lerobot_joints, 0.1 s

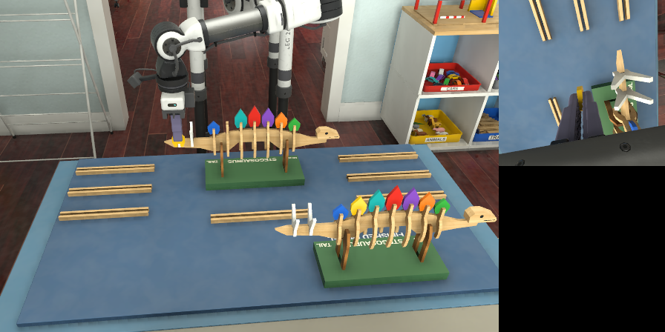R joints -31 103 94 107 80 82 14, 686 -190 193, 1 -1 -100, -100 -1 -1, 5. Torso joints 661. Base. Camera 1569 -99 739, -81 7 -59, 8 100 1
{"j1.pos": -30.7, "j2.pos": 102.6, "j3.pos": 94.1, "j4.pos": 107.4, "j5.pos": 79.6, "j6.pos": 82.0, "j7.pos": 14.1, "grip.pos": 4, "t1.pos": 660.9, "forward.pos": 0.0, "left.pos": 0.0, "turn_left.pos": 0.0}

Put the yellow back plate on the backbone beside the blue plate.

{"j1.pos": -39.7, "j2.pos": 104.5, "j3.pos": 90.5, "j4.pos": 115.1, "j5.pos": 77.1, "j6.pos": 83.2, "j7.pos": 15.0, "grip.pos": 0, "t1.pos": 660.4, "forward.pos": 0.0, "left.pos": 0.0, "turn_left.pos": 0.0}
